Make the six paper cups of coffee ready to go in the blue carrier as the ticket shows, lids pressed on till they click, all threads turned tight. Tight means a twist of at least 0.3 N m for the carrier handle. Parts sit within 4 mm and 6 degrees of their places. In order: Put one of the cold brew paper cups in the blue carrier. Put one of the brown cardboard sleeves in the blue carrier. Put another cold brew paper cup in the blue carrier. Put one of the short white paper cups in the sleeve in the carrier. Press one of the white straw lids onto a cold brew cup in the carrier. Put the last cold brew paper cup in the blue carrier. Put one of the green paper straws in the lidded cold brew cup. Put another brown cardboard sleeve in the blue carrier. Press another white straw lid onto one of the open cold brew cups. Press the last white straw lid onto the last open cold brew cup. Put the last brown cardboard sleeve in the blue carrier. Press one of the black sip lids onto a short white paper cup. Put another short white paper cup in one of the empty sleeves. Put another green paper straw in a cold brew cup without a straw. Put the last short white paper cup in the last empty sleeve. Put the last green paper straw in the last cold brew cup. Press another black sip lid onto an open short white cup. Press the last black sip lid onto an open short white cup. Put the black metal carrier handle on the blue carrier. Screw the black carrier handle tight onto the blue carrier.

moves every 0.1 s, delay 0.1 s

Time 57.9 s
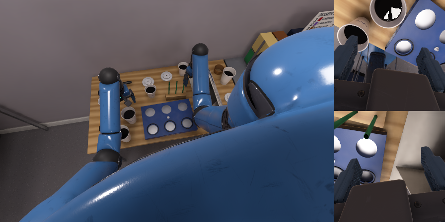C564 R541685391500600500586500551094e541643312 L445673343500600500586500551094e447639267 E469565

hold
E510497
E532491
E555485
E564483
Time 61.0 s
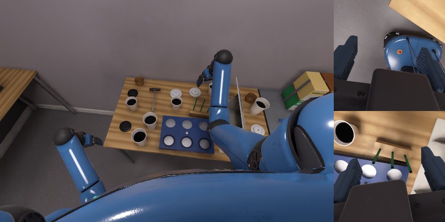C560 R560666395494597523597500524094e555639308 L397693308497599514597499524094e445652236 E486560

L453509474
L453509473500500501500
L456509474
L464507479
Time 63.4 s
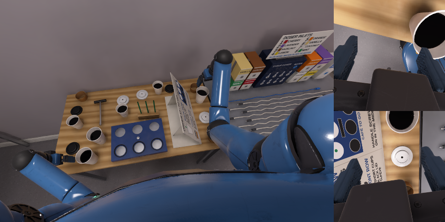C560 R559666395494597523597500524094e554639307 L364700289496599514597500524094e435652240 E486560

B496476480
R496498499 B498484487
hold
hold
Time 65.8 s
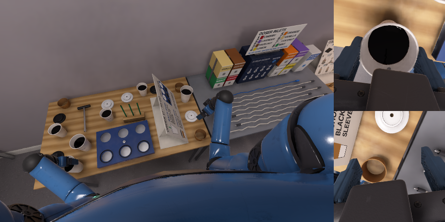C560 R557698359480596519568500573094e552652271 L364712289496599514597500524079e436652240 E486560

R497534463500483501500
R498532466500484501500 L500499500
R499527475500488500500 L501494500
R499521485501493500500 L503487501
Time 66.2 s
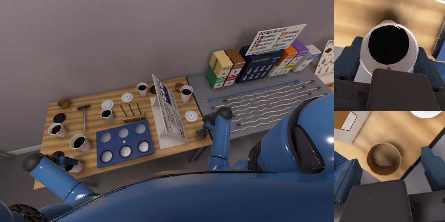C560 R556713343474596513547500588094e549652258 L365712289497599514597500524079e436652241 E486560

R500511493 L512482506
L522479511
R501500500 L532478517
L539478522
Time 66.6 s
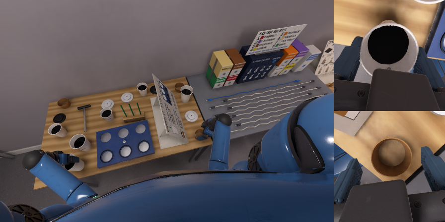C560 R556719339473596513542500591094e549652256 L370705291496599514597500524079e439652239 E486560

L540481528
L538485533
L534490538
L531494543
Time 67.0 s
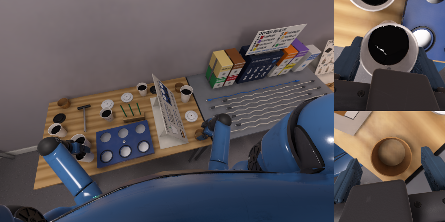C560 R556719339473596513542500591094e548652256 L387697303496599514597501524079e443652238 E486560

L530497545
L529500545
L527502542
L524503538
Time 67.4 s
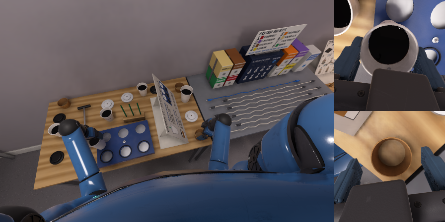C560 R556719339473596513542500591094e549652256 L401696322496599514597500524079e440652245 E486560

L518503529
L512502520
L506500510
hold
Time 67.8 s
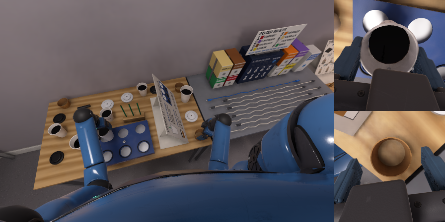C560 R556719339473596513542500591094e549652255 L409698335496599514597500524079e439650253 E486560

hold
hold
hold
hold
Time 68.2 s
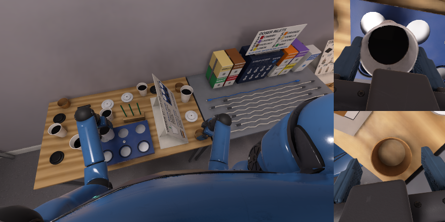C560 R556719339473596513542500591094e549652256 L409698336496599514597500524079e439650253 E486560

R501500500
hold
hold
hold
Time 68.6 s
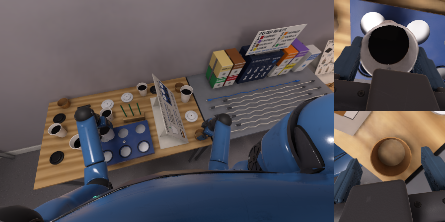C560 R556719339473596513542500591094e549652256 L409698336496599514597500524079e439650253 E486560

R501508499499499500500
R501517498
R501522499 L500499500
R501523499
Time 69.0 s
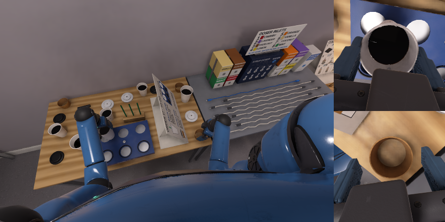C560 R557723339473596511541501591094e549652257 L409698336497599514597500524079e439650253 E486560

R501518500
R500511500500500500480
R500506499
hold
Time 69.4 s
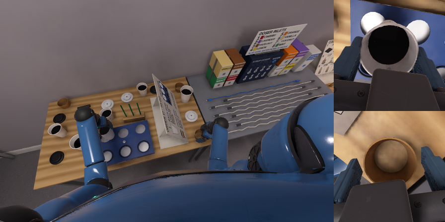C560 R557731338473596511541501591094e550652259 L409698336496599514597500524079e439650253 E486560

hold
hold
R500500500
hold
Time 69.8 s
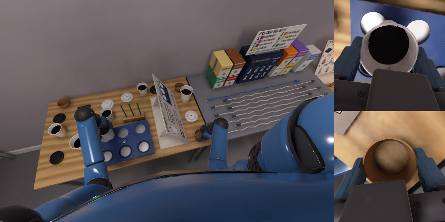C560 R557731338473596511541501591076e550652259 L409698336496599514597500524079e439650253 E486560

hold
R500498500
R499489500
R497478500501499500500
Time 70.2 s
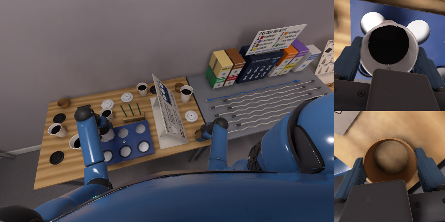C560 R557731339473596511541501591076e550652259 L409698336496599514597500524079e439650253 E486560

R489466501501498502500
R481458502501498503500
R476455502501497504500
R472455502502496505500
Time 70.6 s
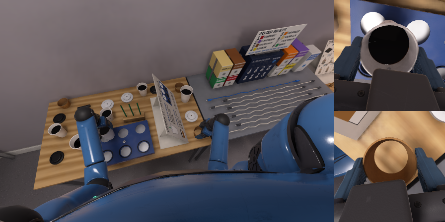C560 R551715339470595512538500592076e549652255 L409698336496599514597500524079e439650253 E486560

R470456502502496505500
R469457502501496505500
R468457501501495505500
R467457501502495506500
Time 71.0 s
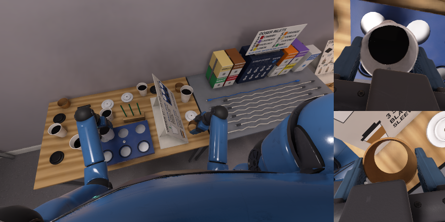C560 R539698340464593513534500594076e549652254 L409698336496599514597500524079e439650253 E486560

R466458501502496506500
R466459500501496506500
R465459498501495506500
R464460497501496506500
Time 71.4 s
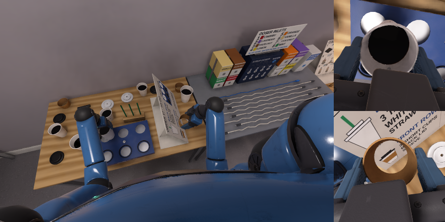C560 R525679340457589512527500596076e550652257 L409698336496599514597500524079e439650253 E486560

R462462495501496505500
R460465493501496504500
R457471492500495503500
R454479492500494502500
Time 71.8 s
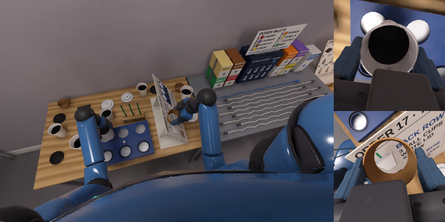C560 R508663338450586511522500598076e550652263 L409698336496599514597500524079e439650253 E486560

R451491495499493500500
R450502498499492498500
R451512501499491496500
R453520503500491495500
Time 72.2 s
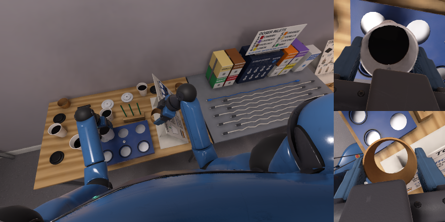C560 R487658336450587505511500599076e545651273 L409698336496599514597500524079e439650253 E486560

R455526503500491494500
R458529501500491494500
R461532498500490494500
R462534495501490494500
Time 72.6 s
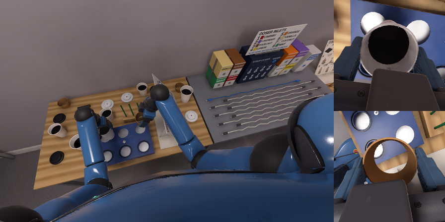C560 R467669337458591498498501600076e536649280 L409698336496599514597500524079e439650253 E486560

R464535490501491495500
R468537485501492496500
R471537480501492497500
R474537475501493497500
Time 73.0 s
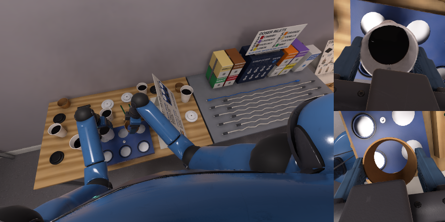C560 R451684333467594494484501599076e528647282 L409698336496599514597500524079e439650253 E486560

R477537472501493498500
R479537469501494499500
R482536468501494499500
R485535469501495499500
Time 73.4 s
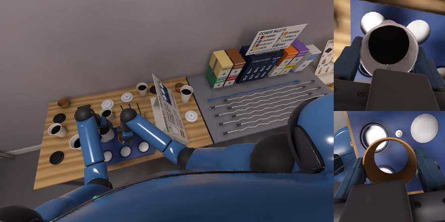C560 R441701321471595491473501596076e523646280 L409698336496599514597500524079e439650253 E486560

R489529476500497500500
R494522484500498501500
R498512492
hold
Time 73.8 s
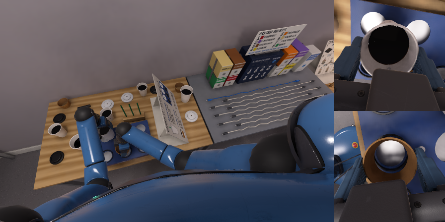C560 R435713310472596490468500595076e521646277 L409698336497599514597500524079e439650253 E486560

hold
R502509501
R503518501
R502517501
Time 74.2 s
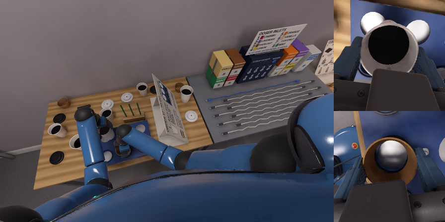C560 R435716310472595490468500595076e521646277 L409698336496599514597500524079e439650253 E486560

R501511500500500500512
R501506500
R501503500
hold
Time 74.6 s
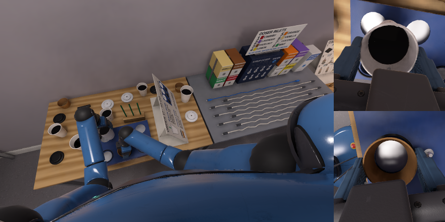C560 R436722310472595490468500595080e520645278 L409698336497599514597500524079e439650253 E486560

hold
hold
R500498499
R500489499
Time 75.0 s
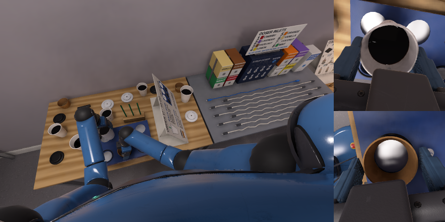C560 R436722310472595490468500595088e520645278 L409698336496599514597500524079e439650253 E486560

R500481501500500500506
R502478506500501499500
R505478513500504499500
R509474525500508499500
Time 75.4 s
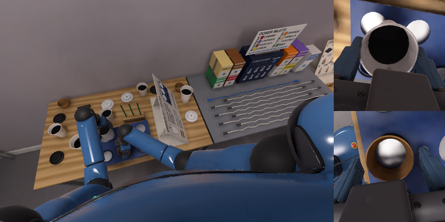C560 R436715311472596490469500595088e521646278 L409698336497599514597500524079e439650253 E486560

R513470535500511498500 L501499500
R515468539501512498500 L507497502
R517469540501512498500 L515495504
R519469539500513498500 L526494507
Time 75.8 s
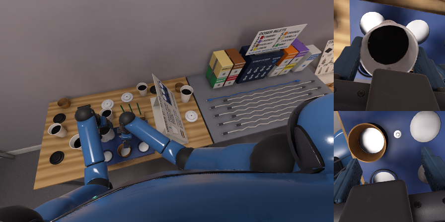C560 R442703325473596495483500599094e522646281 L410698336497599514597500524079e439650253 E486560

R520468538500513498500 L534496509
R523468537500513498500 L533497509
R525469535500514499500 L527499508
R527469532500514500500 L518503505
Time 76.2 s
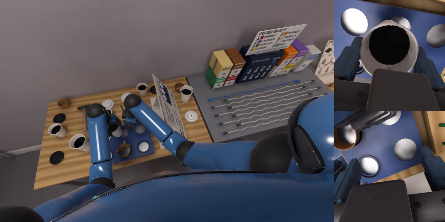C560 R451689342475597500503501600094e522644287 L423696340496599514597500524079e442650254 E486560

R530469530500514500500 L510506502
R533469528501514500500 L504504500
R535470526501514500500 L501501500501499500500
R538474525500514501500
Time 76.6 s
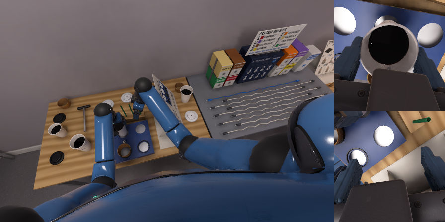C560 R464675356475597506525500597094e526643292 L428699342496599514597500524079e443650255 E486560

R541477525500515501500 L500498499500500500500
R543483527501515501500
R543489529501516501500
R543498530501516500500 L500499500
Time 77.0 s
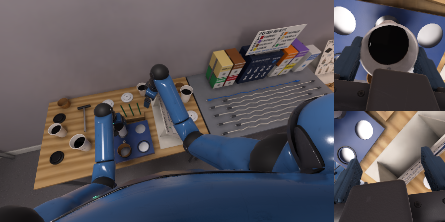C560 R482665367476596512546501589094e531643297 L428699342496599515597500525079e443650255 E486560

R542505532501515500500
R539513533500515500500
R537518533500516500500
R536521533501515500500
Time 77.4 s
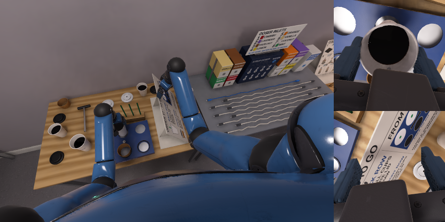C560 R500667382478596518566501575094e537642301 L428699342496599515597500525079e443650255 E486560

R535524533501515499500
R533526532501515499500
R532527532501516500500
R532528532501516500500
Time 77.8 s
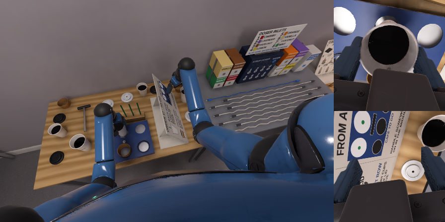C560 R516677396484596523582500558094e541640307 L428699342496599515597500525079e443650254 E486560

R532530531501516500500
R531531530501516500500
R528531528501515500500
R521526521501511500500
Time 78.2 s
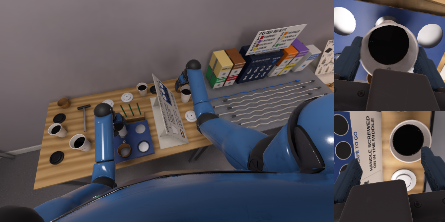C560 R530691410489596526593501536094e545634315 L428699342496599515597500525079e443650254 E486560

R513520512501507499500
R506511505
R501502501501501500500
hold
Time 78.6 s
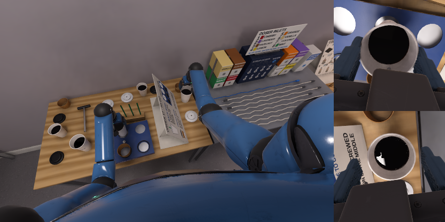C560 R537700416493596528597500525094e546629321 L428699341496599515597500525079e443650254 E486560

hold
hold
R500500500
hold
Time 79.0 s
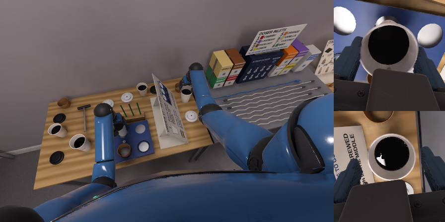C560 R537700417493596529597500524094e546629321 L428699342496599515597500525079e443650255 E486560

L501498500
hold
hold
hold
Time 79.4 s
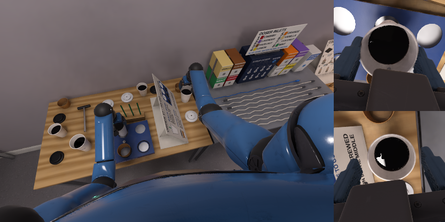C560 R537700417493596529597500524094e546629321 L429698342496599515597500525079e443650255 E486560

R500508498 L498508500
R501516497 L497517501
R501521498 L498521501
R500522500 L500520500
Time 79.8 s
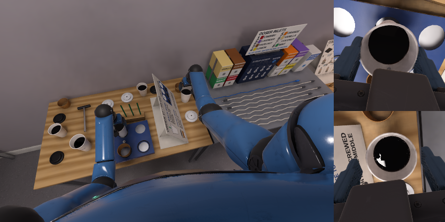C560 R537703416493596528597500525094e546629322 L428702342496599515597500525079e443650255 E486560

R500518500 L500515499
R500510500500500500484 L500510499500500500515
R500504499 L500504500
R500501499 L501500500
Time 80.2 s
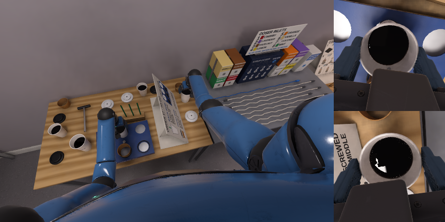C560 R537711416493596528597500524094e546626325 L428710342496599514597500525079e443650254 E486560

hold
L500500499
hold
L500499500
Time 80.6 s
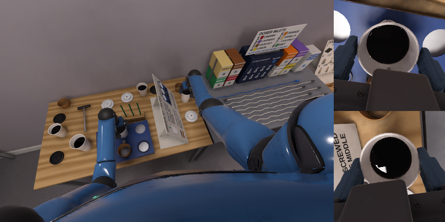C560 R537712416493596528597500524081e546625326 L428710342496599515597500525094e442650255 E486560

L500491500
R500499500 L499483500
R499492500 L498481502
R498482499 L494482507501500500500
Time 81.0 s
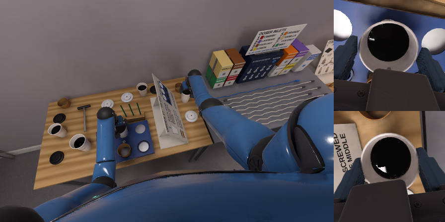C560 R537712416493596528597500524080e546626325 L428707342496599515597500525094e443650255 E486560

R493468496 L485487517
R486458492 L477492526502500501500
R481453490 L470496532503500501500
R477451488 L467500533503500501500
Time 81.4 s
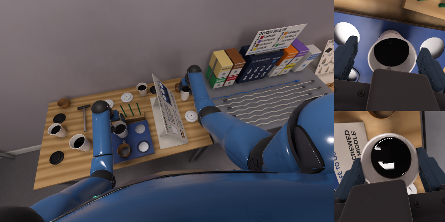C560 R534699414493596528597500524080e545632318 L421701350496599517597500525094e440648262 E486560

R475451488 L466504533503500501500
R474452488 L466508532503500501500
R474453487500500500500 L467508530504500501500
R473453487 L470506528
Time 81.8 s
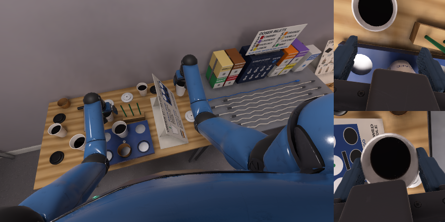C560 R524678409493596529597500524080e541635314 L407703364495598520597500525094e433642276 E486560

R471454487 L479507519502500500500
R469454488 L488508511
R466455488 L495506504501500501500
R464457489
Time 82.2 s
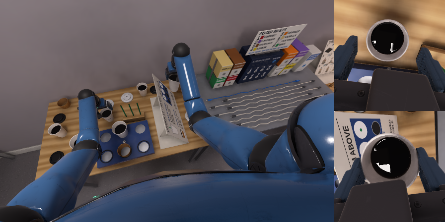C560 R511659403493596529597500524080e535633315 L397707373495597523597499524094e427634286 E486560

R461461490
R458466490
R456475489
R456485488
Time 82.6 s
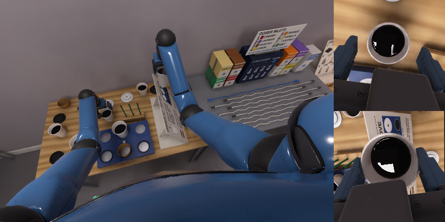C560 R494642399493596529597500524080e525627319 L397707374494597524597500524094e427634286 E486560

R461496482
R467505475
R473516467
R477524462
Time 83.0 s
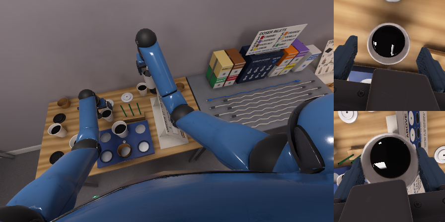C560 R477640391493596528597500524080e517625316 L397707374494597524597500524094e427634286 E486560

R481531461
R483536463
R484539466
R485540468
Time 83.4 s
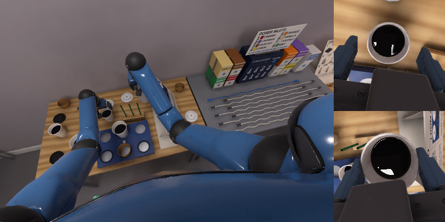C560 R467654375493596529597500524080e516634303 L397707374494597524597500524094e427634286 E486560

R486541469
R487542470
R488544472
R489545474
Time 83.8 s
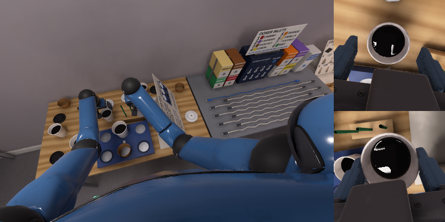C560 R461673361493596529597500524080e519641291 L397707374494597524597500524094e427634286 E486560

R490544478
R492540483
R496531490
R499521495
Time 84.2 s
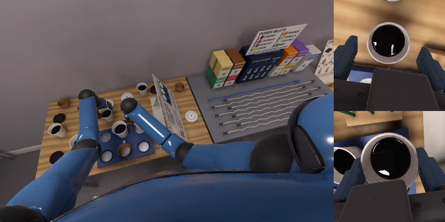C560 R456693352493596529597500524080e522644284 L397707374494597524597500524094e427634286 E486560

R500510498
hold
hold
hold
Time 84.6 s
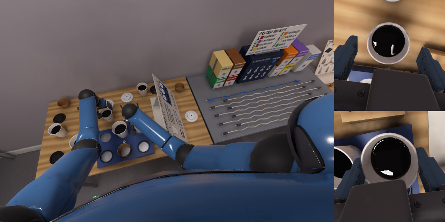C560 R456699350493596529597500524080e522645283 L397707374494597524597500524094e427634286 E486560

hold
hold
R499498500
hold
